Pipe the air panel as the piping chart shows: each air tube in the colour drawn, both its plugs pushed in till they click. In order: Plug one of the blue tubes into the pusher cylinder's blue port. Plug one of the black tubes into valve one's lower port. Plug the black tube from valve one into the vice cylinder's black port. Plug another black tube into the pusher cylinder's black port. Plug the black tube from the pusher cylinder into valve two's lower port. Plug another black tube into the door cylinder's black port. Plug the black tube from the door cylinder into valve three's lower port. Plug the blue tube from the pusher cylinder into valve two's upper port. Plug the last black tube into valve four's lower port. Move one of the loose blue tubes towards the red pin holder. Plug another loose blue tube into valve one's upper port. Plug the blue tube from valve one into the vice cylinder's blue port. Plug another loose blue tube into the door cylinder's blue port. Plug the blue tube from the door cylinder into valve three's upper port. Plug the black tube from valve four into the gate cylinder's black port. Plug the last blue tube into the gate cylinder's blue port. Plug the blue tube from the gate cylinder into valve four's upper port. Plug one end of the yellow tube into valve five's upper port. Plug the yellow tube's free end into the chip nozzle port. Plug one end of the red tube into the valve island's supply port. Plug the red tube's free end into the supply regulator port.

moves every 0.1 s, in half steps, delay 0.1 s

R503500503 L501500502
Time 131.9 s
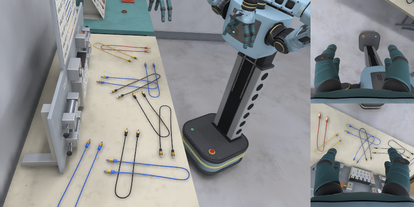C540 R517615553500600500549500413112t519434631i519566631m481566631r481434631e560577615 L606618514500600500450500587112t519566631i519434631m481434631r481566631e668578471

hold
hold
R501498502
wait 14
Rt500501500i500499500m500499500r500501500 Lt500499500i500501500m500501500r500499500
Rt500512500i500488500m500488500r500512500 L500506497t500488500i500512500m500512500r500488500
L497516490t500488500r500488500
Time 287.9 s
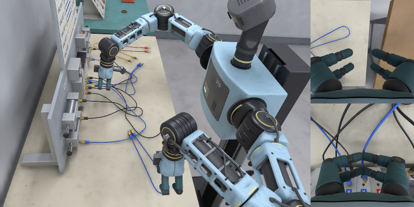C540 R457689492488599499510500400000t519496609i519506609m481506608r481497609e522613537 L525661354500600500512500401035t519526610i519474610m481474611r481526610e581618303

R477500500
R479498499
R480498498
R483498495
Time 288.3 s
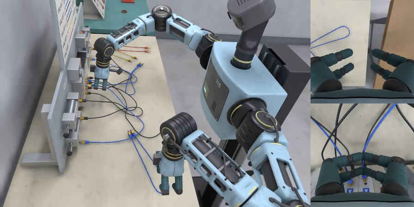C540 R453689492489599499506500400000t519496609i519506609m481506608r481497609e519613534 L525662354500600500512500401035t519526610i519474610m481474611r481526610e581618303

R485498494
R491498495
hold
hold
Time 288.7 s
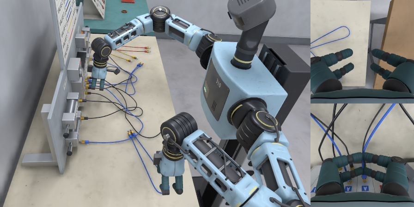C540 R451689491489599499506500400000t519496609i519506609m481506608r481497609e518613533 L525661354500600500512500401035t519526610i519474610m481474611r481526610e581618303

R497500500
hold
R497500500500502500500
R492500499
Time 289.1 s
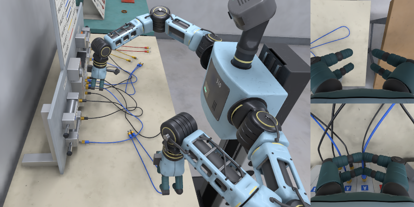C540 R450689491489599499506500400000t519496609i519506609m481506608r481496609e518613533 L525661354500600500512500401035t519526610i519474610m481474611r481526610e581618303

R483500498498502501500
R476500496
R473500496
R472498497
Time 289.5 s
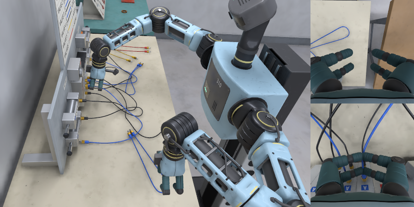C540 R449689491488599499505500400000t519496609i519506609m481506608r481496609e516614531 L526661354500600500512500401035t519526610i519474610m481474611r481526610e580618303

R478500498
R479500499r500520478
hold
R488500502
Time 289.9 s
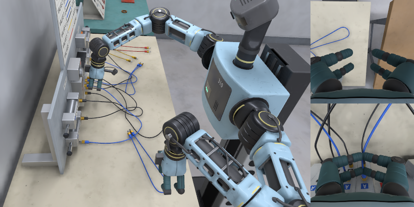C540 R448689491488599499505500400000t519496609i519506609m481506608r481497609e516614530 L526661354500600500512500401035t519526610i519474610m481474611r481526610e580618303

R498500501
R507500502e504492505
R512500503
R511498501
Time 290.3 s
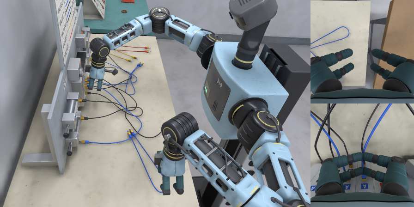C540 R449689491488599499505499400000t519496609i519506609m481506608r481497609e517613532 L525661354500600500512500401035t519526610i519474610m481474611r481526610e580618303

hold
hold
R506500501t500514488i500481482m500482483r500518482
Rt500514487i500480480m500481482r500519481
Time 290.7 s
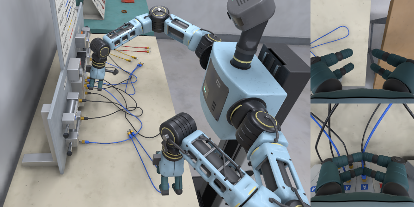C540 R449689491488599499505499400000t519496609i519506609m481506608r481496609e518613532 L525662354500600500512500401035t519526610i519474610m481474611r481526610e581618303

Rt500515485i500479477m500480479r500520478
hold
hold
hold
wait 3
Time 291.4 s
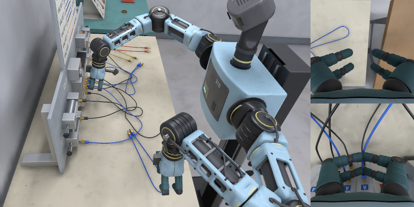C540 R449689491489599499505499400000t519496609i519506609m481506608r481496609e518613532 L525662354500600500512500401035t519526610i519474610m481474611r481526610e581618303

hold
hold
hold
hold
